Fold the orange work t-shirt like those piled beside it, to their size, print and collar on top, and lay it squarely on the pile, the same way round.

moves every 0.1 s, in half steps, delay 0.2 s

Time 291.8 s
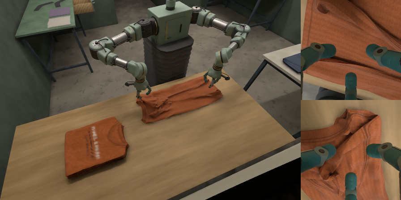C553 R481696413502600508546492588047t500468647i528516647m473516646e419625439 L606697438502600505471505404047t500532647i527484647m472484647e648630491

R470508522502548501500 L490504445495536497500
R472508521505546503500 L491504447495536497500
R472508519505544503500 L489504449495536497500
R474508519503542503500 L490502451495534497500
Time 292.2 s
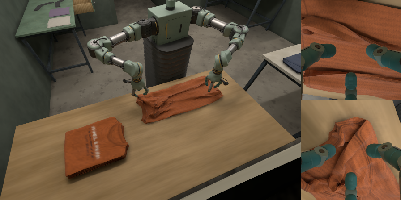C553 R476698416503600509568491573047t500468647i528516647m473516646e414626444 L604698428504600502452504412047t500532647i527484647m472484647e642628485

R476508518503540503500 L493502454497532497500
R477506516502538501500 L494502458497528497500
R479506516502536501500 L492502461497526497500
R481504513502532501500 L493502465498524499500
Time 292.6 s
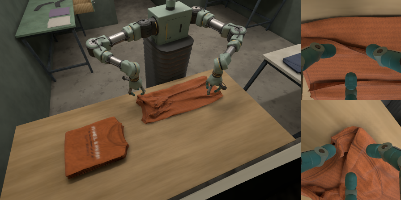C553 R472699419504599511583491555047t500468647i528516647m473516646e411627448 L603698420506600500437503422047t500532647i527484647m472484647e636627480

R484504512502526501500 L495502470498522499500
R490502509502518501500 L498502482
hold
hold
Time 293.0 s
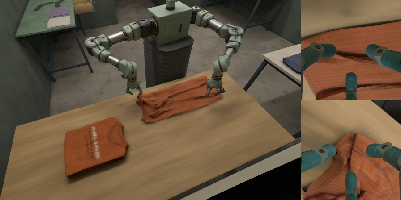C553 R469699421505599511591491540047t500468647i528516647m473516646e409627452 L602698414507600498428503431047t500532647i527484647m472484647e631627477

hold
hold
hold
hold
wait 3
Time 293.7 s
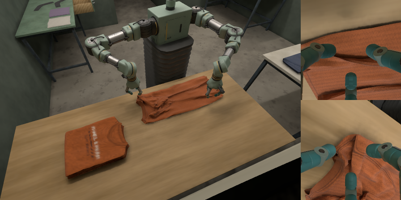C553 R468699421505599512592491537047t500468647i528516647m473516646e408627452 L601698414507600497426503432047t500532647i527484647m472484647e630627476

R503502503
R507502504 B500498499
R512500505 B500497498
R514500505498498500500 B500496497
R517500504 L500500502 B500495496
R522500505 B501494496
R526500506500498500500 B501494495
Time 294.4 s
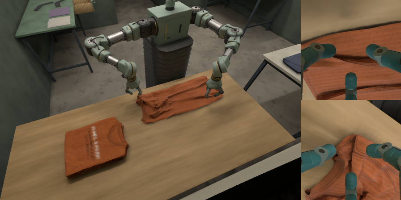C553 R468700421505599512593491537047t500468647i528516647m473516646e407627452 L600698413507600497426503433047t500532647i527484647m472484647e629627475

R528502505500496500500 B500493494
R533500506 B500492494
R535500508500496500500 B500491494
R539500509500496500500e521498468 B501490493
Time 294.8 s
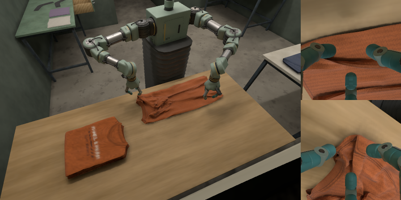C553 R468700421505599511593491537047t500468647i528516647m473516646e406627449 L596698410507600497425503434047t500532647i527484647m472484647e626627472

R541500508500496500500e524496465 B501489492
R546500509500496500500e528492462 B501488491
R548500509500496500500e531492459 B500488490
R550500510500494500500e533492459 B500487490
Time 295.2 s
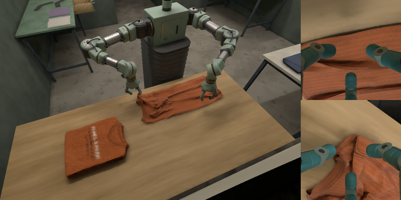C553 R468700421505599511593492537047t500468647i528516647m473516646e404627445 L590698407507600497424503435047t500532647i527484647m472484647e621627468

R554500511e537494458 B500486490
R556500511500494498500e541496457 B501486490
R558502510500494498500e543496456 B501486489
R561500512500494500500e546494453 B501485488
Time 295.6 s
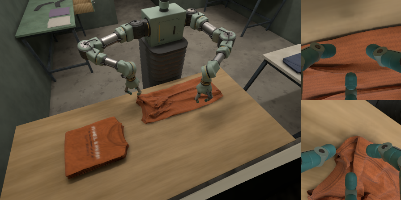C553 R467699421504599511593492537047t500468647i528516647m473516646e401626440 L581698402506600497422503438047t500532647i527484647m472484647e614627463

R563500513500494500500 B501484488
R565500513500494500500 B501484488
R565500513500494500500 B500484488
R569500514500492500500 B500483488
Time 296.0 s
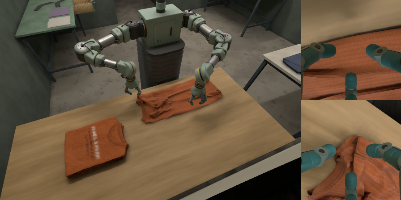C553 R467699421505599511593492536047t500468647i528516647m473516646e399625434 L571698397506600497420503440047t500532647i527484647m472484647e606627456

R569500514 B501483487
R569502512500492498500 B501483487
R571502511500492498500 B501482487
R571500513500492500500 B501482487
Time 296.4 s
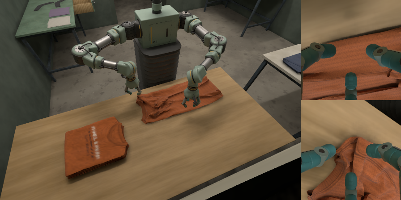C553 R467699421504599511593492536047t500468647i528516647m473516646e397625427 L559698392506600496418503443047t500532647i527484647m472484647e597627450

R571500513500494500500 B501482486
R571500513500494500500e571500453 B500483486
R572500515500494500500e570498458 B500483487
R572500515500492500500 B501483487
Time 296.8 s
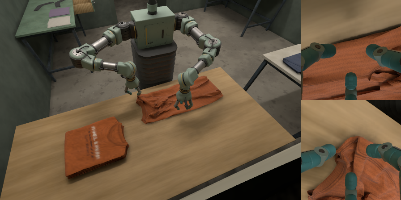C553 R467700421505599511593492536047t500468647i528516647m473516646e396626421 L547698387506600496415503447047t500532647i527484647m472484647e587627443

R571502513500492500500 B501482487
R571502511500492498500 B501482487
R569500512500494498500 B501483488
R567500514500494498500 B501484488
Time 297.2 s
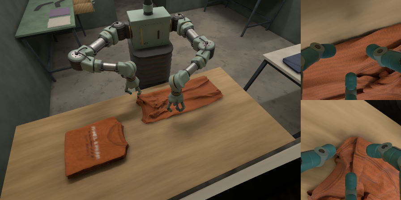C553 R467699421504599511593492536047t500468647i528516647m473516646e396626415 L535698383506600496413503450047t500532647i527484647m472484647e576627438

R567500514500494500500 B500484488
R565500513500494500500 B500484488
R563500511500494500500 B501485488
R561502512500494500500 B501485489
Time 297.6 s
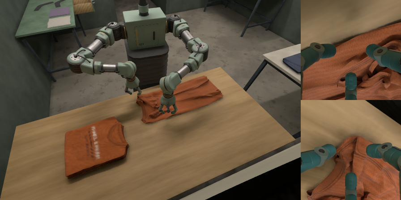C553 R467700421505599511593491536047t500468647i528516647m473516646e396627411 L523698379506600496412503453047t500532647i527484647m472484647e567627432

R560502510500494500500 B501485489
R558502510500494500500e561500481 B500486490
R554500511500494498500e558496483 B500487490
R552500510e556498486 B501488491
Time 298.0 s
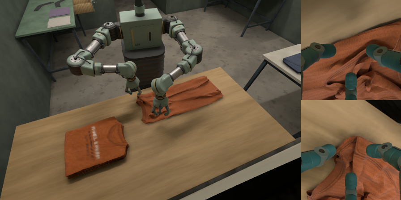C553 R467700421505599512593492536047t500468647i528516647m473516646e396628408 L512698376506600496410503456047t500532647i527484647m472484647e557627428

R550500510500496500500e552500487 B501489491
R545502507500496500500 B500489492
R544500510500494500500 B500489492
R537500509 B501490493
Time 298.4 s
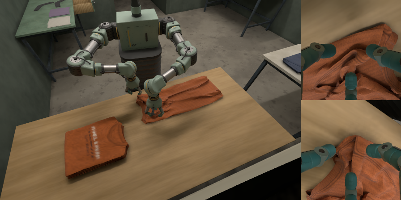C553 R468700421505599512593491536047t500468647i528516647m473516646e397628407 L503698374506600495409503459047t500532647i527484647m472484647e550627424

R535500508500496500500 B501492493
R534502506 B500493494
R533500506500498500500 B500493495
R527500508 B500494496
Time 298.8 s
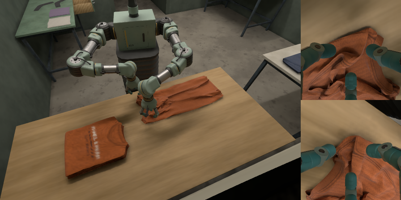C553 R468699421505599512593491536047t500468647i528516647m473516646e397628406 L495698373505600495408503461047t500532647i527484647m472484647e544627422

R522500505498498500500 B500495496
R517502504 B500496497
R516502504498498500500 B501497498
R511502503500498500500 B501498498
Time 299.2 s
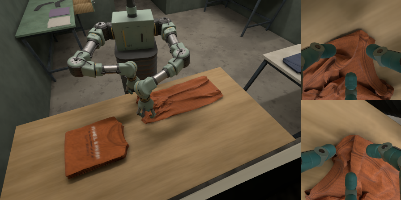C553 R468699422505599512593491536047t500468647i528516647m473516646e398628406 L491698372505600495407503462047t500532647i527484647m472484647e540627421

hold
hold
hold
hold
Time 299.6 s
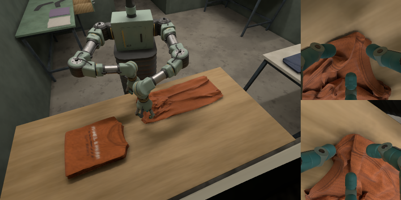C553 R469700421504599511593492536047t500468647i528516647m473516646e398628405 L489698371505600495407503463047t500532647i527484647m472484647e538627420

hold
R500510500t500503500i497498500m502499500 L497512503501500498500t500497500i498501500m503501500
R500520500498500499500t500506498i492495497m508495497 L494526501503498497500t500494498i493504497m508504497
R500534500t500503500i498498500m502499500 L490542502507498496500t500498500i498501500m502501500
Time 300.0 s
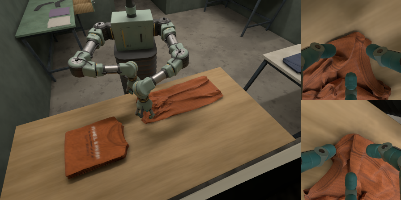C553 R469700422505599512593491537047t500468647i528516647m473516646e399628405 L489698372505600495407503463047t500532647i527484647m472484647e538627420

R500542498496498499500t500508498i490494497m510494497 L490552502507498496500t500494498i491505497m509505497
R500550498496498499500t500498501i502501501m498501501 L490560502507498496500t500501501i502499501m498499501
R500554500495498497500t500498501 L493566504507498496500
R500556500495500497500i505503502m495503502 L495566503506500499500
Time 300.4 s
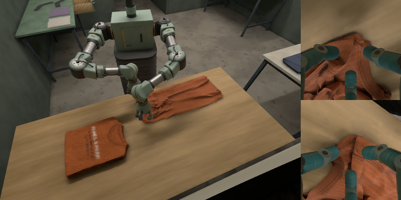C553 R469705421505599510592491537032t500475645i521512645m480512645e399631405 L488704372507600499408506462034t500526645i521488645m479488645e535630419

R499556502495500497500 L497566503
R499550502 L499558502504500501500
R499544502496500499500 L501550504
R500530502 L500534502
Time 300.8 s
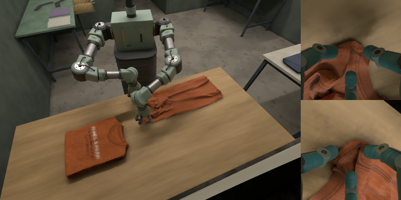C553 R469713421506599508592491538040t500472647i525514647m476514646e399637406 L487715372508600502408508462041t500528646i525486646m476486646e530637419

hold
hold
hold
hold
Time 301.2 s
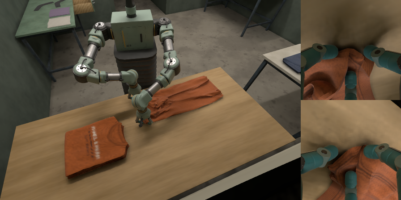C553 R469718421507600507592491538041t500472647i525514647m476514647e399641406 L487720372508600504408509462041t500528647i525486646m476486646e528641419

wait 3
L499500502
hold
hold
Rt500505500i495498500m504497500 Lt500495500i496502500m504503500
hold
Rt500505500i495497500m504497500 Lt500495500
Rt500505500i495497500m505498500 Lt500495500i496502500m504502500
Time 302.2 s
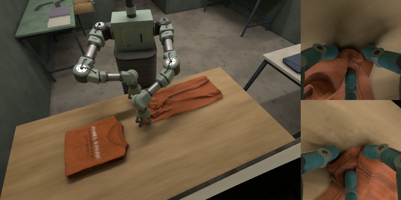C553 R469718421507600506592491538037t500474647i523513647m477513647e399641406 L487720372508600503408509462037t500526647i523486646m477487647e528641419

Rt500505500i495497500m505498500 Lt500495500i496502500m504502500
Rt500505500i495497500m505498500 Lt500495500m504502500
Rt500505500i495497500m505497500 Lt500495500i496502500m504502500
Rt500505500i495497500m505497500 Lt500495500i496502500m504502500
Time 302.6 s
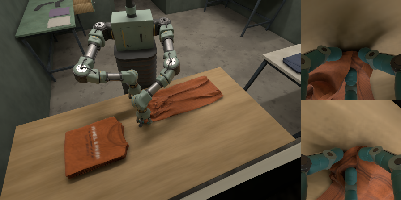C553 R469718421507600506592491538024t500480647i517510647m482510647e399641406 L487720372508600503408509462026t500520647i519489646m481489647e528641419

Rt500505500i495497500m505497500 Lt500495500i496502500m504502500
Rt500505500i495497500m505497500 Lt500495500i496503500m505503500
Rt500505500i495497500m505497500 Lt500495500i496503500m505503500
Rt500505500i494497500m505497500 Lt500495500i496503500m505503500
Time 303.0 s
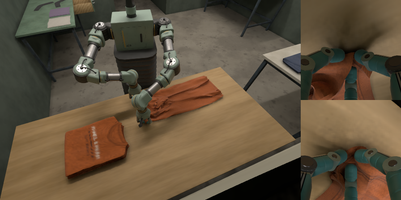C553 R469718421507600506592491538012t500486647i512507647m488507647e399641406 L487720372508600503408509462016t500514647i515491646m486492647e528641419

Rt500505500i494497499m505497499 Lt500495500i495503500m505503500
Rt500505500i494497499m505497499 Lt500495500i495503500m506503500
Rt500505500i493496499m506497499 Lt500495500i495503500m506503499
Rt500506500m507496499 Lt500494499i494503499m507504498
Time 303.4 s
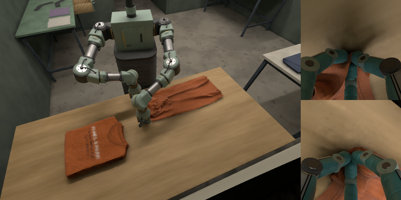C553 R469718421507600506592491538002t500492647i507504648m491505648e399641406 L487720372508600503408509462006t500508647i511494647m490494648e528641419

Rt500507499i493496498m503498498 Lt500493499i493504499m508505498
Rt500509496i487493493m513493493 Lt500496498i496502498m504503498
Rt500520487i472484479m527485480 Lt500485491i482511488m518510488
Rt500529478i462478464m537479467 Lt500474483i469519475m531518474
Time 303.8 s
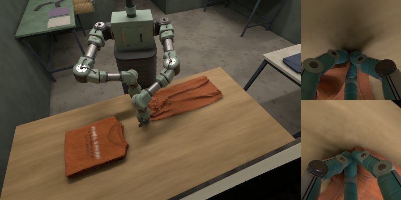C553 R469718421507600506592491538000t500495649i507504650m492504649e399641407 L487720372508600503408509462003t500507649i510494649m492495649e528641419

Rt500531476i460476459m538478463 Lt500467476i461523464m538521464
Ri462476461 Lt500468477m537520465
hold
Rm537478464
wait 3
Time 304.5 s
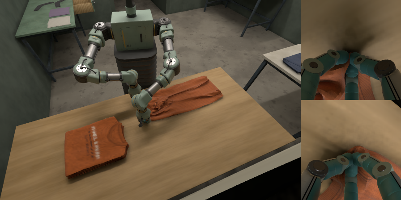C553 R469718421507600506592491538000t500496647i504505649m494504648e399641406 L487720372508600503408509462000t500505647i509494648m493498647e528641419

Li462523465
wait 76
R499498502t500530478i463476461m537478464
R499496502t500521484i471481472m529483474
R499492502500500502500t500497495i496495491m505496491
R500488502499500502500t500480500i520509498m483509498
R500486502t500477501i523512499m479513500
R500486502499500502500t500480502
R499486502499500502500t500488500
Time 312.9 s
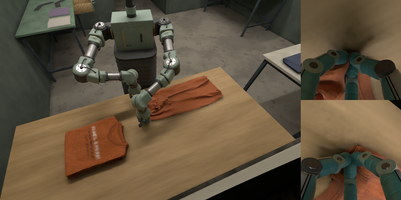C553 R469717421506600506592492538001t500491645i507504645m492503644e399640406 L487720372508600503408509462000t500505647i509494648m493498647e528641419

R499486502
R499486502499500502500t500497500
R499488502
hold
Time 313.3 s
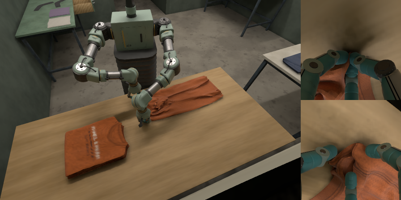C553 R469714421505600506592493538046t500470646i527516647m473516647e400638406 L487720372508600503408509462000t500505647i509494648m493498647e528641419

hold
hold
hold
R500510502
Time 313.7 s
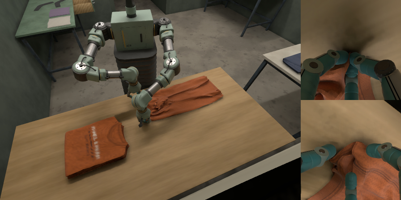C553 R469713421504600505592494538047t500469647i528516647m473516647e400637406 L487720372508600503408509462000t500505647i509494648m493498647e528641419

R501518504
R499528504498500500500
R499532504
R499534502
R499530502498500500500
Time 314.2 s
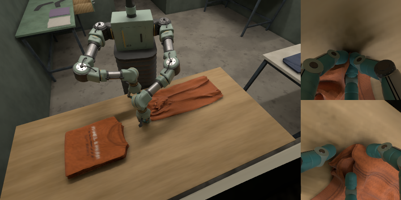C553 R469715421504600505592494538047t500469647i528516647m473516647e400638406 L487720372508600503408509462000t500505647i509494648m493498647e528641419

R499522502
hold
hold
hold
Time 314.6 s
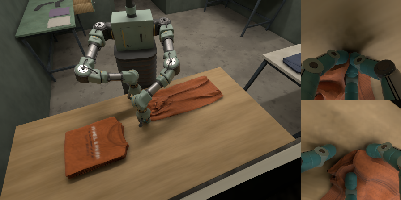C553 R469720421504600504592495538047t500469647i528516647m473516647e401641406 L487720372508600503408509462000t500505647i509494648m493498647e528641419

hold
Rt500505500i495497500m505497500
hold
Rt500505500i495497500
Rt500505500i495497500m505497500
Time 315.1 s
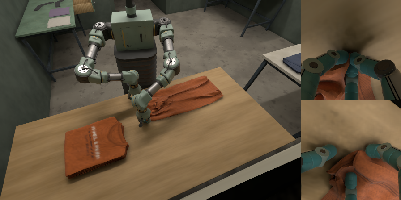C553 R469720421504600504592495538043t500471647i526515647m475515647e401642406 L487720372508600503408509462000t500505647i509494648m493498647e528641419

Rt500505500i495497500m505497500
Rt500505500i495497500m505497500
Rt500505500i495497500m505497500
Rt500505500i494497500m505497500
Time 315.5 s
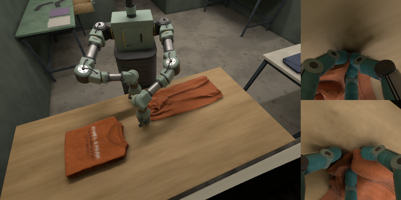C553 R469720421504600504592495538030t500477647i520512647m480512647e401642406 L487720372508600503408509462000t500505647i509494648m493498647e528641419

Rt500505500i494497499m505497499
Rt500505500i494497499m505497499
Rt500505500i495497500m505497500
Rt500505500i495497500
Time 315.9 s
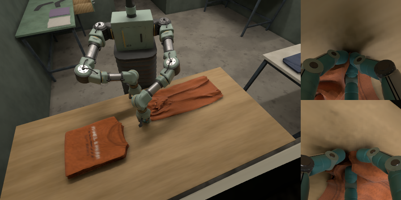C553 R469720421504600504592495538017t500483647i514508647m485509647e401642406 L487720372508600503408509462000t500505647i509494648m493498647e528641419

R500502502t500505500i495497500m504497500
R500504502t500505500i494496499m506497499
R500506502t500506500i494496499m506496499
R500508502t500506500i493496499m507496499
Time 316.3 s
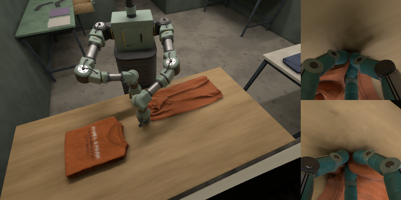C553 R469720421504600504592495538008t500488647i510506648m488507648e401642406 L487720372508600503408509462000t500505647i509494648m493498647e528641419

Rt500505499i495497499m503499499
R500506502t500514492i482490489m518490489
Rt500525484i469483475m531482476
R500504502t500532477i462480463m539477464
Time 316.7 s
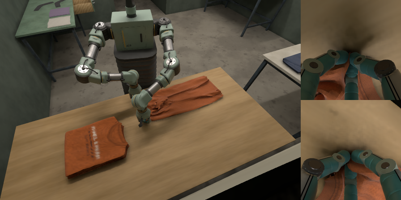C553 R469720421504600504592495538005t500490649i509504649m489506649e401642406 L487720372508600503408509462000t500505647i509494648m493498647e528641419

R499504504i465483467
Rt500530479
Ri465483467
hold
R499506502m537477465
Ri465483466
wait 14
R499492502500500502500 L500488500499500502500
R497478503501498504500 L502476500497500505500
R497464505501498506500 L504462499496500509500
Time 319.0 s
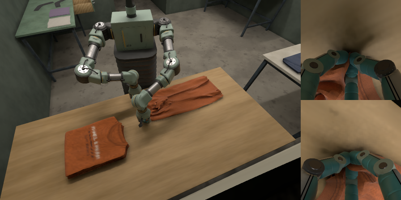C553 R469720421504600504592495538000t500493647i506500647m491507648e401642406 L487720372508600503408509462000t500505647i509494648m493498647e528641419

R499454504502498508500 L504452499495500512500
R499448504501500512500 L506448499493500514500
R501448506500500516500 L508448500492500518500
R506448507499500521500 L513448501491500521500
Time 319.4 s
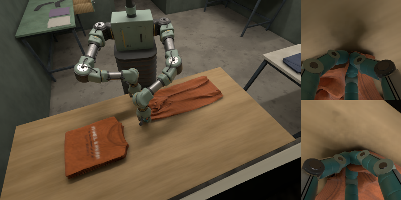C553 R468716422501600504592497539000t500493647i506500647m491507648e401638406 L487715372504600502408505462000t500505647i509494648m493498647e532638419

R511450510498498525500 L517450504490500525500
R515456511495498528500 L520454505490500527500
R517460512493498531500 L522460507488500528500
R517468512493498529500 L523468509490500525500
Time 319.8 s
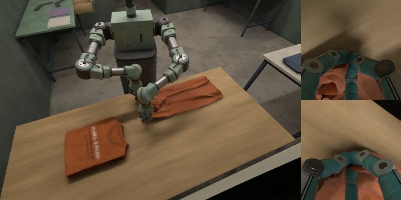C553 R469707422492600504592506539000t500493647i506500647m491507648e408631405 L489707371494600497408493462000t500505647i509494648m493498647e542635421

R517474512494498526500 L521476509491500523500
R513484509496498517500 L514484507494500516500
R505492505497498511500 Lt500469477
R500498502
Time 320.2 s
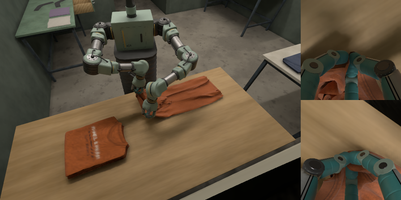C553 R471702424476597501589521539000t500493647i506500647m491506648e421623405 L492701372480598492410478463000t500505647i509493648m493497647e554636425

hold
R499500502500500500500
hold
hold
